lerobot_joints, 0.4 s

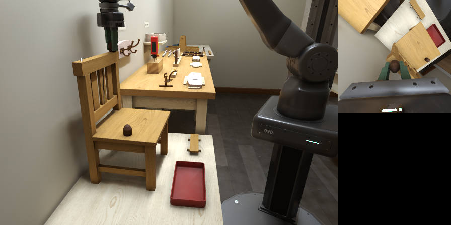R joints 63 55 34 0 91 -51, 310 -643 440, 0 0 -100, 20 98 0, 26. Torso joints 457. Base. Camera 942 35 531, -78 -51 -37, -55 83 1
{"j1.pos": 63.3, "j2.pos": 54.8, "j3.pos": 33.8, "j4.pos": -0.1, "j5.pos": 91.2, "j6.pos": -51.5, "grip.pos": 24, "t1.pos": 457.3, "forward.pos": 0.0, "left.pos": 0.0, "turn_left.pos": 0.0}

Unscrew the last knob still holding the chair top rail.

{"j1.pos": 63.3, "j2.pos": 54.8, "j3.pos": 33.9, "j4.pos": -0.1, "j5.pos": 91.2, "j6.pos": -92.4, "grip.pos": 38, "t1.pos": 457.2, "forward.pos": 0.1, "left.pos": 0.2, "turn_left.pos": 0.0}
